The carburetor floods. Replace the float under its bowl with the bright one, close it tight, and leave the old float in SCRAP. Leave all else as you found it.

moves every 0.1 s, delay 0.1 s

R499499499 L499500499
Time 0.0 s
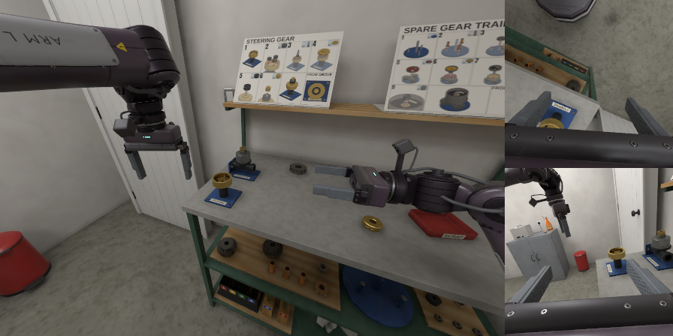C530 R538555334407507535536513592110e616600254 L445560341500600500400500501110e427497266 E500529

R499498499 L499498499
R499494499e500494501 L499495498e502496502
R499489498e500489500 L499489498e500490502
R499484498e500484500 L499484499e500485503
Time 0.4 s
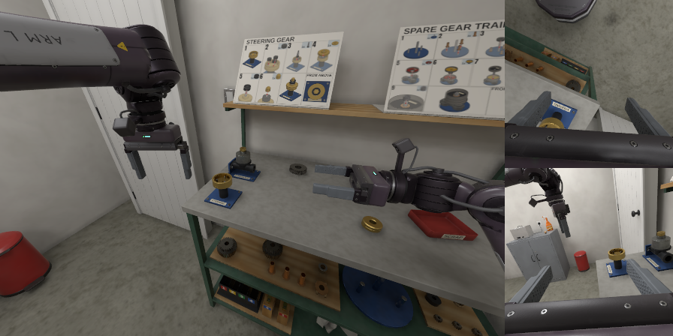C530 R538555334407507535536513592110e616600254 L445559341500600500400500501110e428498266 E500529

R499480498e500480501 L499480499e502482503
R499476499e500477503 L499476499e505480503
R499473499e500476504 L499474499e507479502
R500475499e500477503 L499476499e506479502
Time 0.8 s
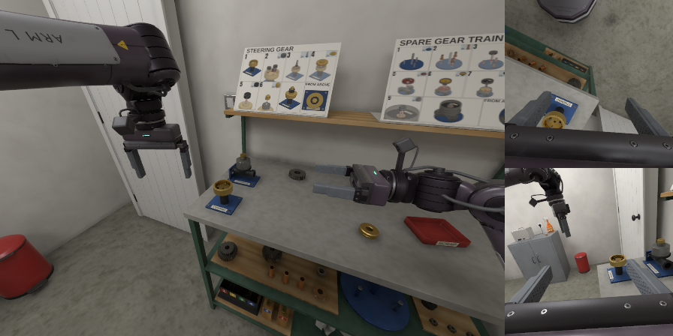C530 R538554334407507535536513592110e616600254 L445558341500600500400500501110e428498266 E500529

R500478499e500478501 L499478498e503480502
R499479499e500479501 L499479498e502480503
R499479498e500479501 L499479498e502480503
R499478498e500478501 L499479499e502480503
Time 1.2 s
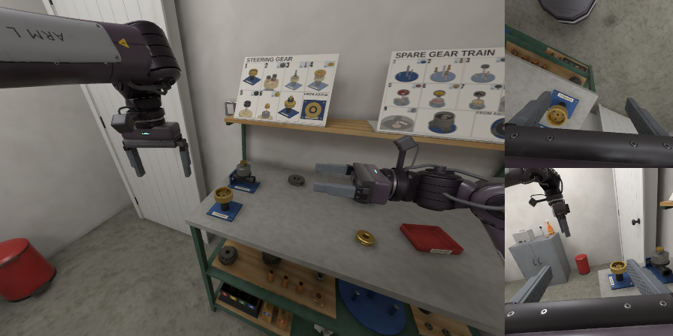C530 R538554334407507535536513592110e616600255 L445558341500600500400500501110e429498266 E500529

R499477498e500478501 L499479499e502480503
R499479499e500479501 L499480498e501481503
R499479499e500479501 L499480498e502481503
R499479499e500479502 L499479499e503481503
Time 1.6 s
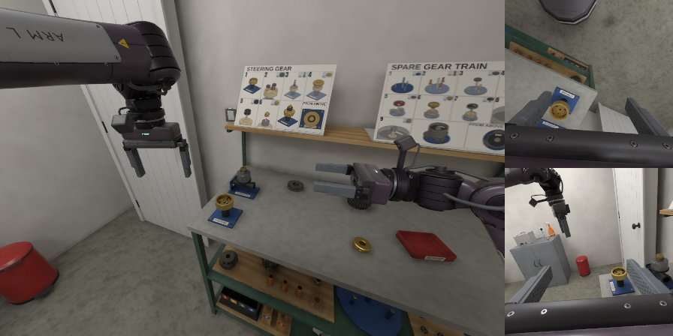C530 R538554334407507535536513592110e616600255 L445558341500600500400500501110e429498266 E500529

R499478498e500479502 L499479499e503480503
R499479498e500479501 L499479498e502481503
R499480498e500479501 L499480498e502481503
R499480499e500480501 L499481498e501481503
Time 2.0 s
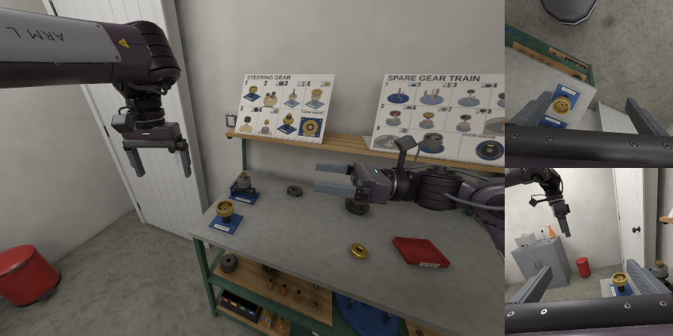C530 R538554334407507535536513592110e616600255 L445558341500600500400500501110e429498266 E500529

R499480499e500479501 L499481499e501481503
R498479499e500479501 L499479499e502480503
R499478498e500478502 L499478499e503480503
R499479498e500479501 L499479498e502481503
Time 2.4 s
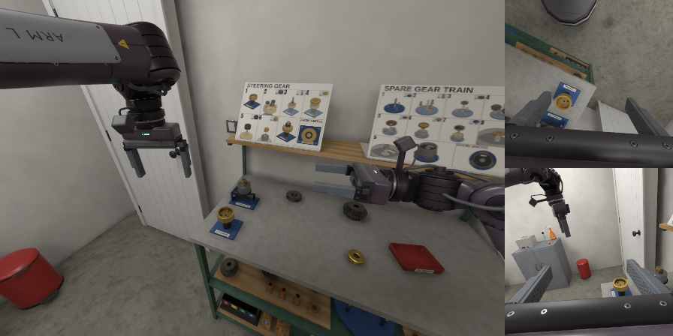C530 R538554334407507535536513592110e616600255 L445558341500600500400500501110e429498266 E500529

R499482498e499481500 L499483498e499482503
R499487498e499484499 L499488498e496485503
R499493499e499491500 L499494499e498492503
Re500497501
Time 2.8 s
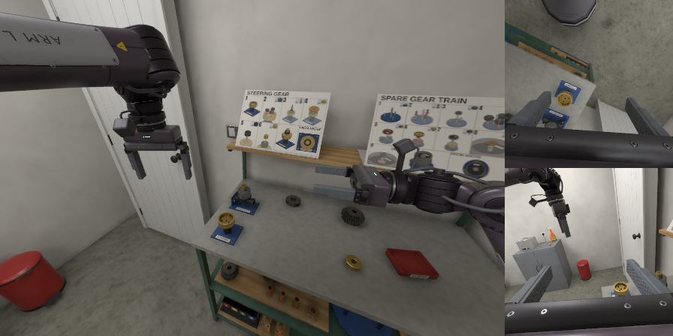C530 R538555334407507535536513592110e616600254 L445560341500600500400500501110e427498266 E500529

hold
hold
R499498498 L499498498
hold
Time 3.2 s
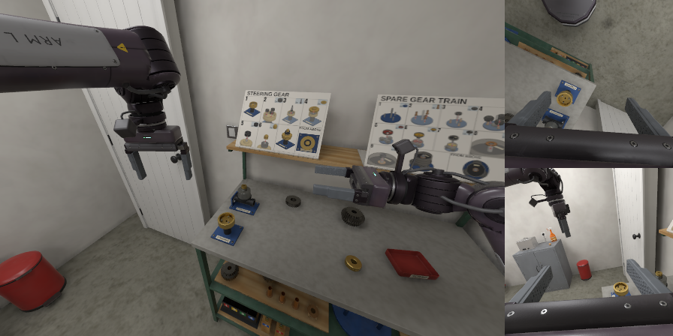C530 R538555334407507535536513592110e616600254 L445560341500600500400500501110e427497266 E500529

B501502498
B506507493
B514514485
B523523476
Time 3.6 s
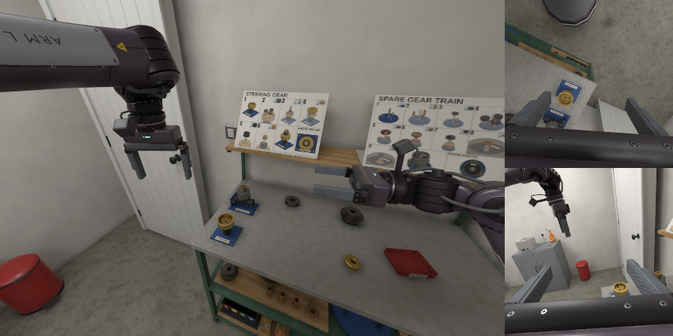C530 R538555335407507535536512592110e615600256 L445559342500600500400500501110e426497268 E500529

B530530468
B536536462
B541540457
B544543453
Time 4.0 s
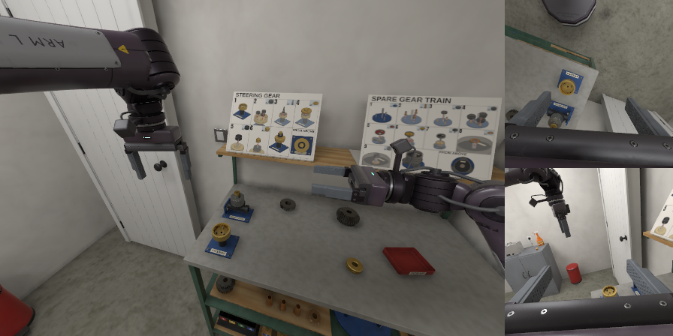C530 R538555335407507535536513592110e616600255 L445560342500600500400500501110e428497267 E500529

B546545451
B546545451
B546545451
B544542454
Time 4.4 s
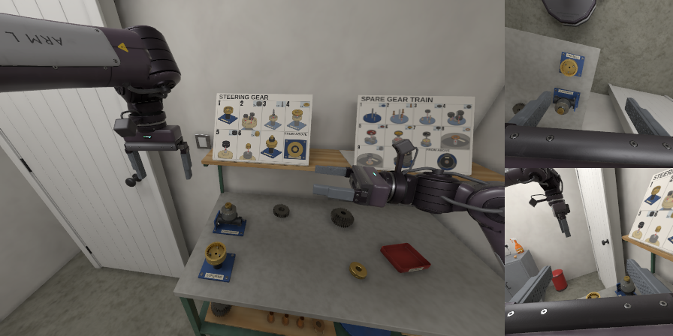C530 R538555334407507535536513592110e618600254 L445560341500600500400500501110e429497263 E500529

B540539458
B534534463
B528528469
B521521477
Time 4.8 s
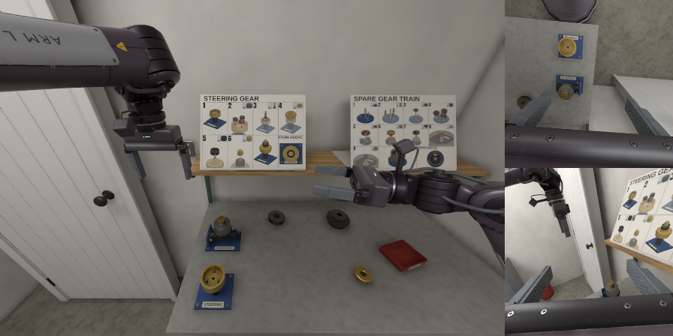C530 R539555334407507535536513592110e617600252 L445560341500600500400500501110e428497265 E500529

B513514486
B505506494
hold
hold
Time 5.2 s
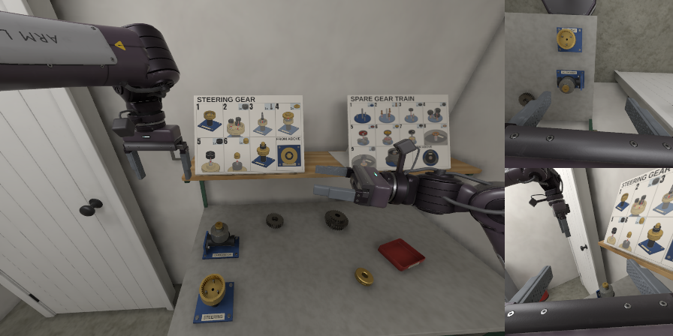C530 R538555333407507535536513592110e617600253 L445560340500600500400500501110e428497265 E500529

hold
hold
hold
hold
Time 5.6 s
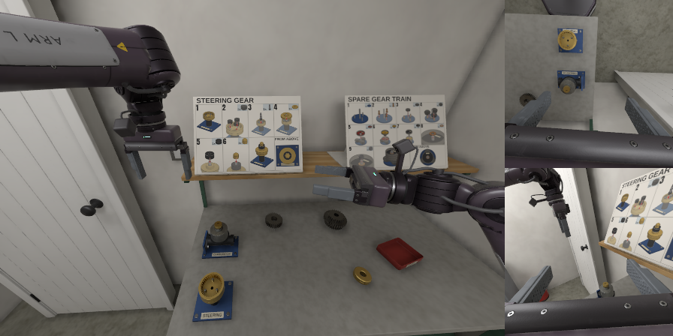C530 R538555334407507535536513592110e616600254 L445560341500600500400500501110e427497266 E500529

hold
hold
hold
E499501
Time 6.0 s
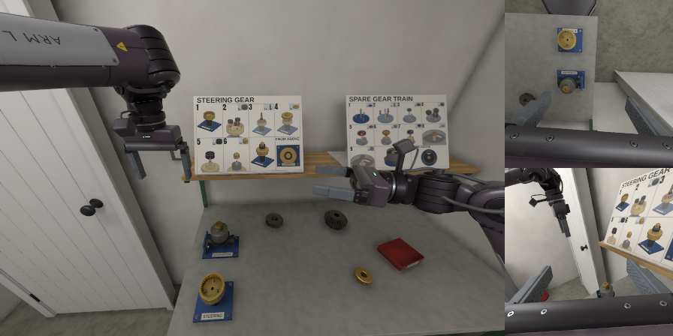C530 R538555334407507535536513592110e616600254 L445560341500600500400500501110e427497266 E500529

E491516
E476543
E461570
E455581
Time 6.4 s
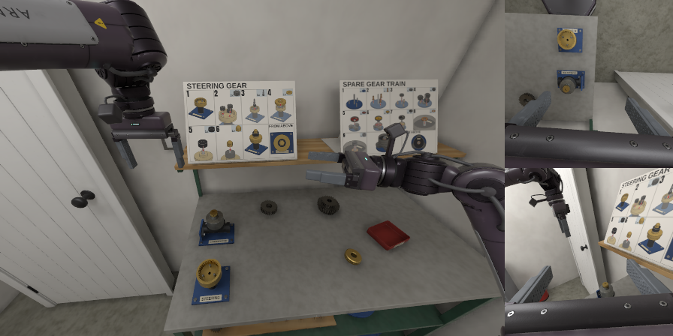C538 R530552338404507528529513595110e613596264 L436556337500600500400500493110e424493261 E496537

E462569
hold
hold
hold
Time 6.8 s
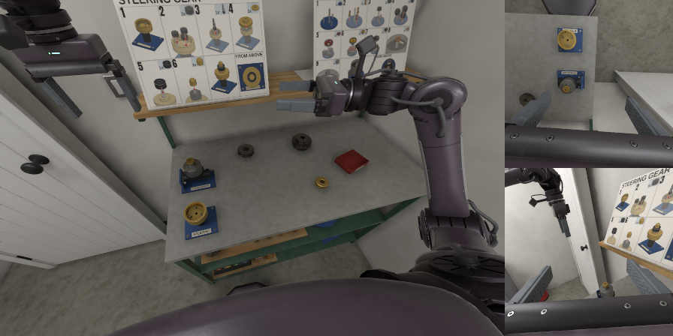C551 R516547343402507516517513598110e608591280 L423551331500600500402500481110e421488254 E488550

hold
hold
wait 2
R498505500499503498482 L500503499500504501460
R498513502497505495500 L501506501500508502460
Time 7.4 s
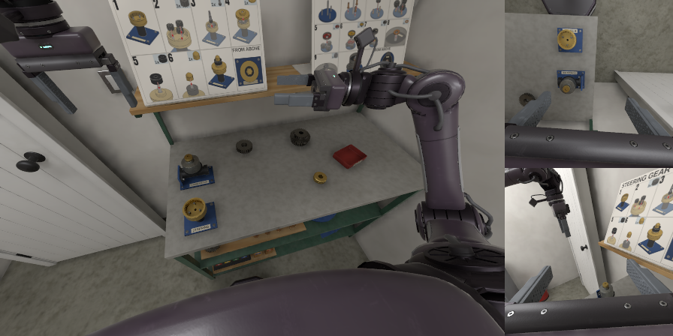C552 R515547343402508517518513597110e608591280 L422551331499600500402499482110e421488254 E488551

R497521504495508492500 L501509502501512504460
R496527507494511489500 L502511503501516505500
R495529507493512488500 L502512503501517505463
R496529507493512489500 L502512504501517505500
